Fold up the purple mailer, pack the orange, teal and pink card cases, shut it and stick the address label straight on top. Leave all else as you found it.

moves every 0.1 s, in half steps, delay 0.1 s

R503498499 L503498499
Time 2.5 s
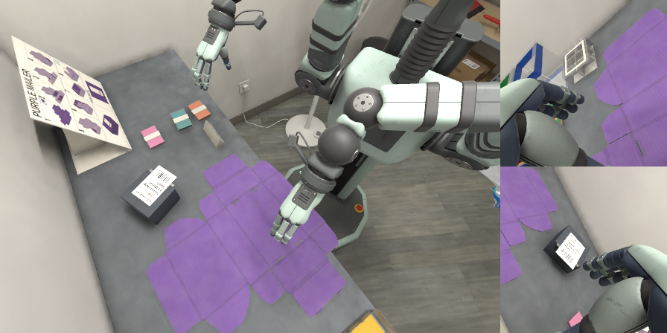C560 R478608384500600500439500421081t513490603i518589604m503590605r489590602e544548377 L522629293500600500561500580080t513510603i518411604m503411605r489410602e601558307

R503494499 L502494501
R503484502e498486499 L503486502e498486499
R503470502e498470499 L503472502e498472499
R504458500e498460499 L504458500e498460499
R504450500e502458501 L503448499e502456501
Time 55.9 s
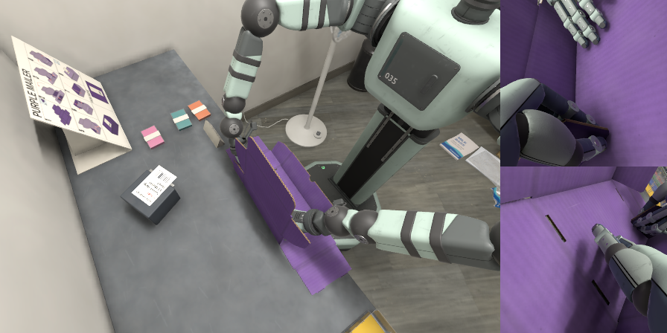C560 R504685350499600502560502420025t546587562i523621581m503628586r485622582e506578400 L529679302491599489588503453000t512470604i517460605m503459605r489458602e594580267

R490518505515496507500 L503514499500494500500
R487518501513494506500 L504514498500492500500
R487520499513492506500r500500501 L506514499501490498500
R485518498513490506500m498473519 L507514497501490498500
R485518498515492507500r500500501 L508514498501492498500
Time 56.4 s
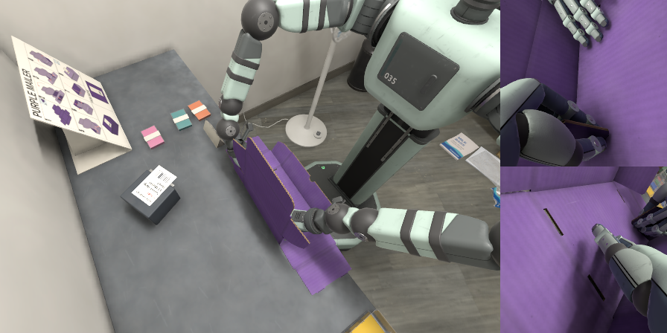C560 R501685349500600502565502424025t546587562i523621581m506629586r485622581e507581398 L529679302491599488591504460000t512470604i517460605m503458605r489457603e594581267

R488518497514496508500m496473520 L508514498501494498500
R493516500514498508500m496473520 L508514498501496498500
hold
R495518504m495473520
R499520506515504507500m495473520 L507516500
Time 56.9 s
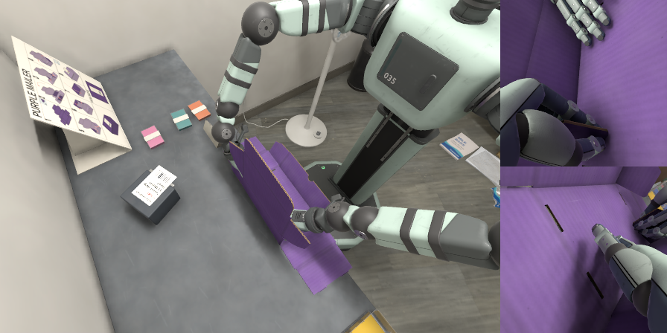C560 R500685347499600501569501428025t546587562i523621581m506629586r485622582e507582397 L529679302491599488593504463000t511470604i517459605m503458606r489456603e594581266

R500524507515506507500m494473520 L507518500501502498500t504487496m500506497r501505498
R501528510 L506520499501504498500
R501530510516506508500 L506522499499504497500
Rm494472520 Lt503487496r501503499
R500528507 L506522499502502497500
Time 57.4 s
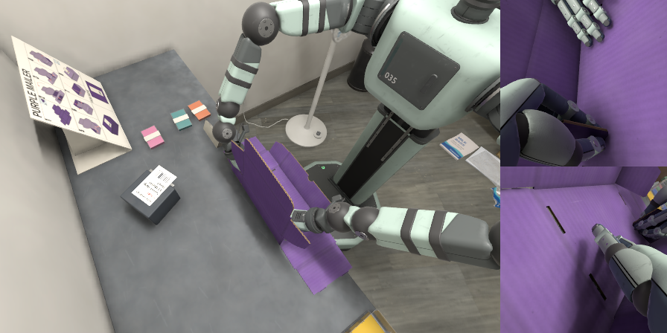C560 R500686348500600501568500427025t546587562i523621581m505630585r485622582e507582397 L529679302490599488592505462000t511470604i517459605m502458606r489456603e594581267

hold
hold
R497512508m495471521 Lt503482494i500507496m502507497r500504498
R496494510r500500499 Lt505470486i499515492m502510495r501506497
R493476507m497471521r500500499 Lt508461475i498521487m502514492r501507496
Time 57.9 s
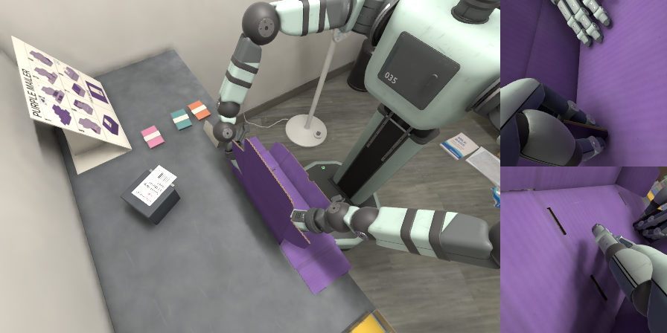C560 R501685349500600502567501426025t546587562i523621581m501629585r485622582e507581398 L529679302491599489592504461000t511469604i517459605m503458606r489456603e594581267

R495456508511508509500r500500499 Lt508461474
R510442514502520504500m499476516e502430532 L508522498i498521487
R531430515492536497500m499488507r500500501e498430564 Lr501506497
R548422514479550492500m503512492
R558426513472560488500m505524483
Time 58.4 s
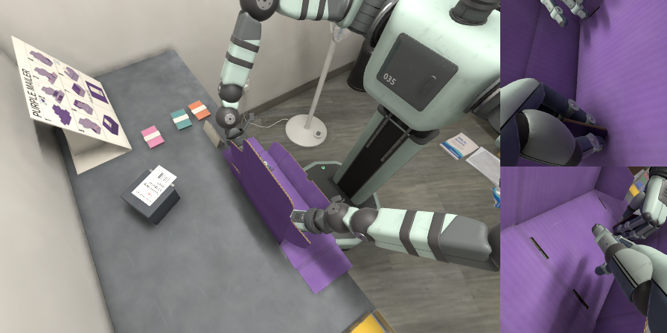C560 R504671352502600498551497414011t546587562i523621581m499602606r485622581e506565412 L529679302491599489592504461000t511468604i517460604m504458606r489457602e594581266

R557434503468560487500
R550440488467556489500m503515488
R535448467464552494500m501507493
R520456449463548498500m500504496
R500470448471538501500
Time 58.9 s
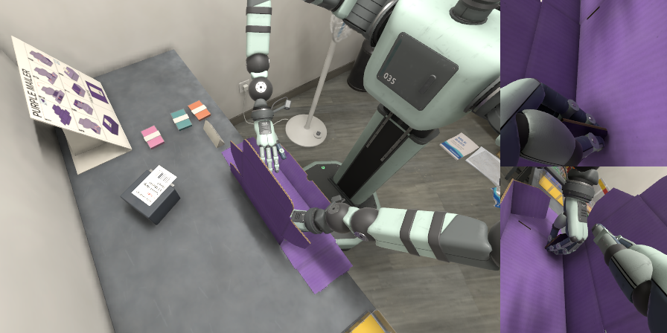C560 R516654347501594465501465406024t546587562i523621581m504628587r485622582e506567431 L529679302490599489592505461000t511468604i517460604m504458606r489457602e594581266

R481482455483524501500
R463494461492512502500
R451504465
R446508469
R451508472r499500500
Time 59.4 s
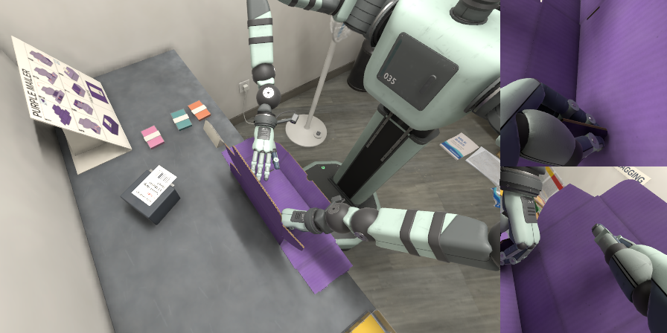C560 R508652336494589455487454412025t546587562i523621581m503629585r487621583e505570425 L529679302490599489592505461000t511468604i517460604m504458606r489457602e594581266

R463506479r497500500
R478504486
R490504494r496499500
R497504505501498498500r495501498
R506506536507490500500r495500499
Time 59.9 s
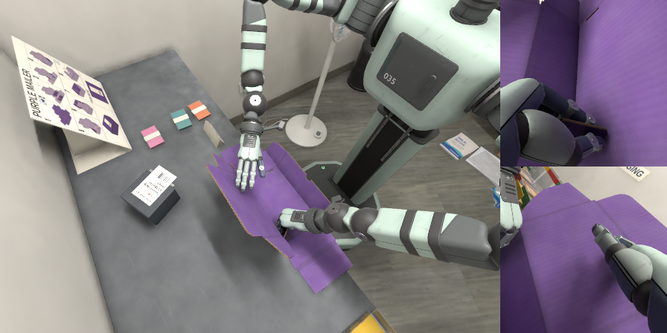C560 R501653332494589455487454412025t546587562i523621581m503629585r488621583e505571422 L529679302490599489592505461000t511468604i517460604m504458606r489457602e594581266

R511510573514482500500r495501498
R518514608520474498500e515470566
R523516625524468499500r497499500e521464572
R523514618524468499500r499500500 Le498518499
R519510594520472498500r502500501
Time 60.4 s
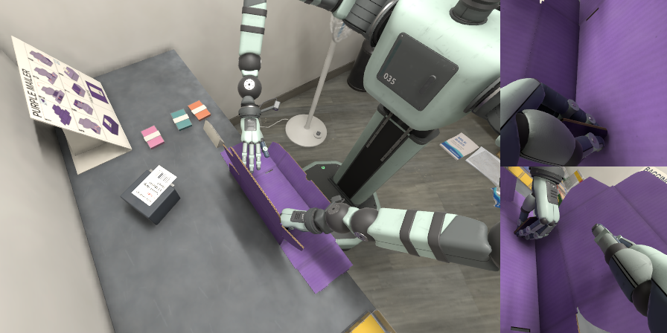C560 R505656357502595468507468405025t546587562i523621581m503629586r482622581e509563438 L529679302490599489592505461000t511468604i517460604m504459606r489457602e594581266

R512506552513484499500r503500501
R506502518
hold
hold
hold
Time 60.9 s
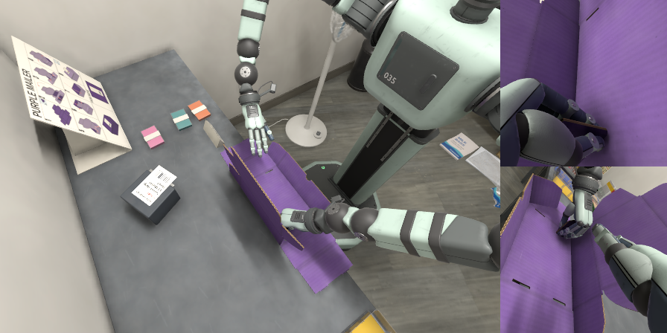C560 R507657367506597476516475404025t546587562i523621581m503629586r485622582e510561440 L529679302490599489592505461000t511468604i517460604m504458606r489457602e594582266

hold
hold
R502500497
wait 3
Rt503498501i499498502
Rt516484510i498492509m500494506r501498502
Rt518460525i497484515m500485512r502491509
Rt501435537i496477518m500471517r503482515
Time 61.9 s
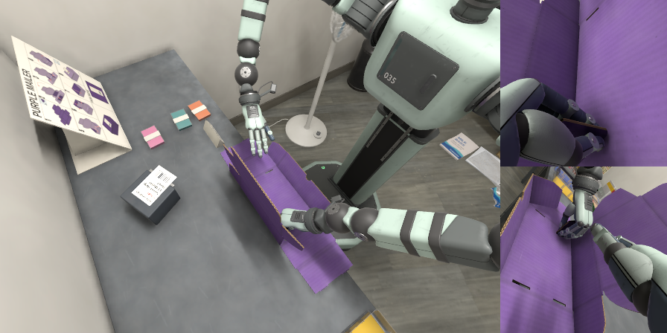C560 R507657366506597476516475404028t555581566i521617586m503626588r485621583e510561440 L529679302490599489592505461000t511468604i517460604m504458606r489457602e595582266

Rt465422535i497477515m500470514r503477516
Rt451436520i498482509m500478508r502483510
Rt462462506m500486503r502485507
Rt482480498r501491503
Rt491491497
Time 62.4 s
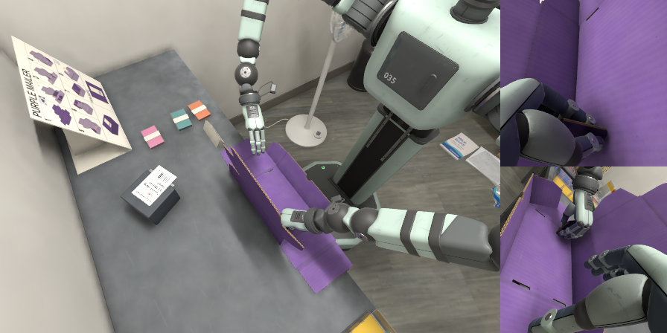C560 R507657366506597476516475404081t522498606i518590604m504593605r489597600e510561440 L529679302490599489592505461000t511468604i517460604m504458606r489457602e595582266

Rm500499500r500497501
R500500500500498500500t495502500i500495501m500498500r500498501
R499502509500494500500t498507501i500490501m500495500r500495500
R497502520498488499500m500495500r500495500
R495502527497480501500i500492501m500495500r500496500
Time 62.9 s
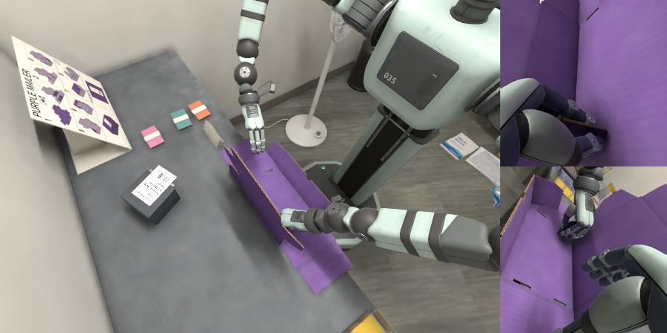C560 R507657368507597476519475405079t513493604i518582605m504587605r489587602e510561441 L529679302490599489592505461000t511468604i517460604m504458606r489457602e594582266

R496504533497476501500t500502501i500493501m500495500r500495500
R497504536496476500500i500493500m500495500r500495500
R499506535496478500500t500496500i500495500m500495500r500495500
R504506531496482500500i500496500m500495500r500495500
R510506525497488498500i500495500m500495500r500495500
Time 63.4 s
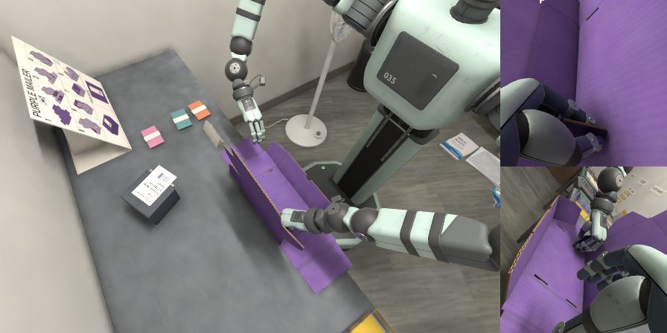C560 R506658376512596474536471411068t513496605i518573605m504580605r489581602e510562442 L529679302490599489592505461000t511468604i517460604m504458606r489457602e594582266

R522508521495494497500i500495500m500495500r500495500
R535512519494500499500i500495500m500495500r500495500
R549516523491502499500i500495500m500495500r500495500
R557516526488502500500i500495500m500495500r500495500
R563520527488502500500i500495500m500495500r500495500
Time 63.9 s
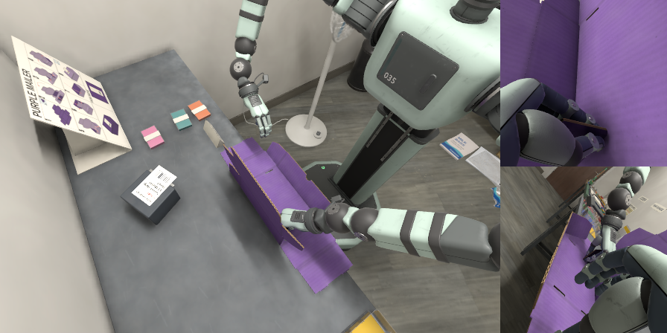C560 R515661383514594468540465415064t513492604i518565605m504572605r490573602e512566449 L529679302490599489592505461000t511468604i517460604m504458606r489457602e595582266

R564522526487504502500i500495500m500495500r500495500e512530538
R560524521486504503500i500495500m500495500r500495500
R550526515487504502500i500495500m500495500r500495500
R536526503487502502500i500495500m500495500r500495500
R521528492489502503500i500495500m500495500r500495500
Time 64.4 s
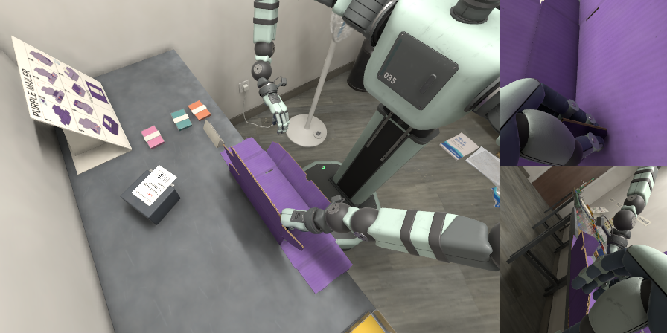C560 R529667388512590457538456419058t513492604i518558605m504565605r490566602e514573456 L529679302490599489592505461000t511468604i517460604m504458606r489457602e595582266

R511532479491502504500i500495500m500495500r500495500
R506534468492502505500i500495500m500495500r500495500
R503536462492502505500i500495500m499495500r500495500
R504534460492502505500i500495500m499495500r500495500
R504528463492502505500i500494500m500495500r500495500
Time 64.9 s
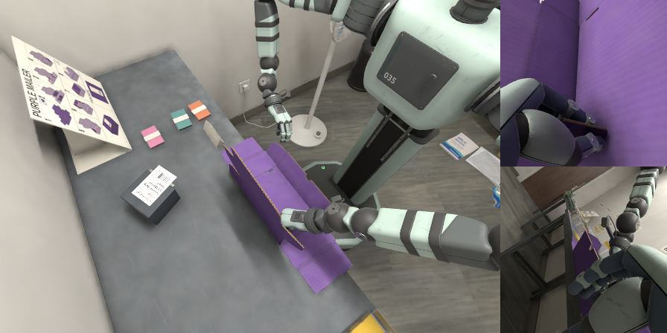C560 R532677381508585448538450423049t513492604i518551605m503557605r490558602e511588451 L529679302490599489592505461000t511468604i517460604m504458606r489457602e595582266

R502522471493500503500i500494500m500495500r500495500
R501512484i500494500m500495500r500495500
R501504494i500495500m500495500r500495500
Rm500495500r500495500
Rm500495500r500495500
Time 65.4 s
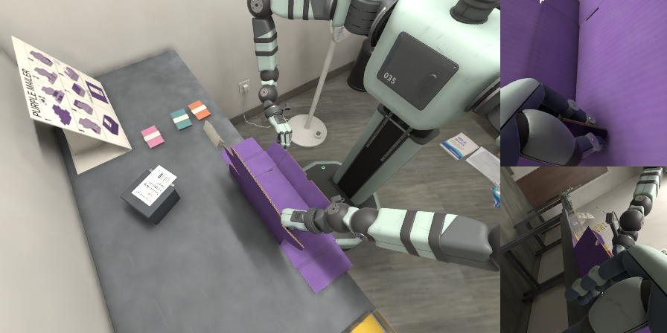C560 R533681376507583445539447424043t513492604i518544606m503551605r490551602e510593448 L529679302490599489592505461000t511468604i517460604m504458606r489457602e595582266

Rm500495500r500495500
Rm500495500r500495500
Rt500506501i500497499m500499499r500495500
R497498498t500502501i500499500m500499500r500498500
R483494494499502502500t500505500m500498500r500498500
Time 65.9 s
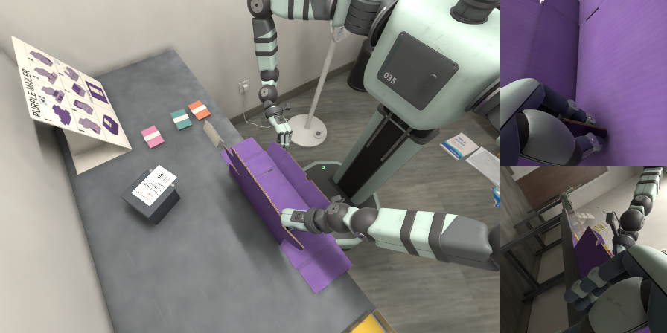C560 R533681376507584445539447424035t513494605i518541605m503544605r490543602e510593448 L529679302490599489592505461000t511468604i517460604m504458606r489457602e595582266

R469490490t500504500
R460488485i500501500
R460486477501498498500t500504500
R464484471505494496500t500504500
R467482465510490492500
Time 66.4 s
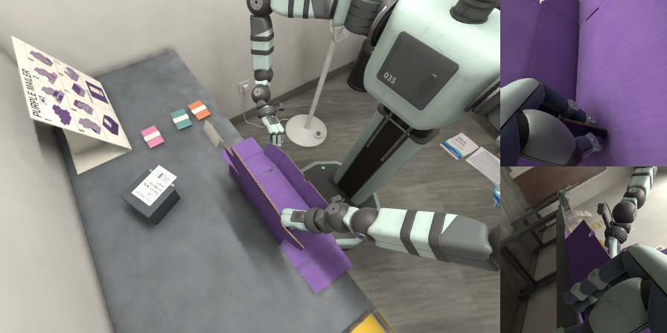C560 R525678373506583445539447424029t513499605i518539604m503542605r490542602e509591446 L529679302490599489592505461000t511468604i517460604m504458606r489457602e594582266

R470484460514488490500t500504500
R472488454514488490500t500505500
R474492451515488488500t499507500e489498458
R480492445512488489500t498513500i500497499m500498499r500497500e487500452
R495490440506492494500e490502451
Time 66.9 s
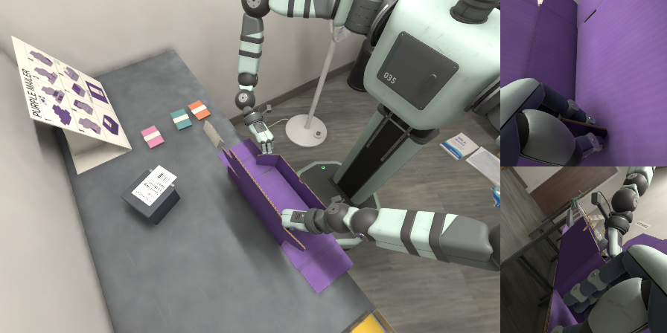C560 R516675363521589459542454422032t518496604i517538604m503542605r490542602e505587434 L529679301490599488592504462000t511468604i517460604m504459605r489458602e595582266

R508488434503496499500r500497500
R522488431501498503500
R531488432500498504500
R538492434501496506500
R543494439503496507500
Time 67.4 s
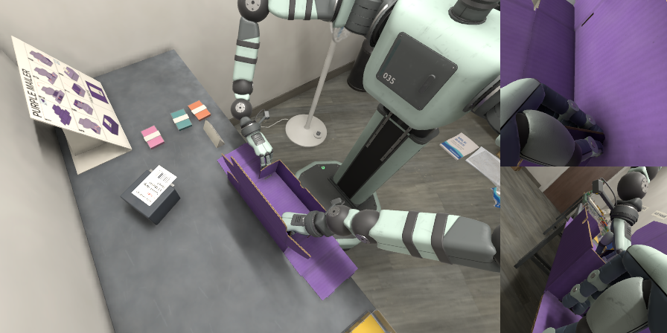C560 R518675353521592468544462418041t526484601i517535603m503539604r490538602e504583424 L529679299491599486593503463000t506472604i517462603m504462604r490462600e596581265

R546498446502498508500t487528504
R543516480510500506500t495514500i500502501r500504500 Lt513460475i499508495m501513493
R531510496508500505500t499512499i500501500
R520508503507500504500t499512498i500501500m500499499
R511506502t500511498i499500500
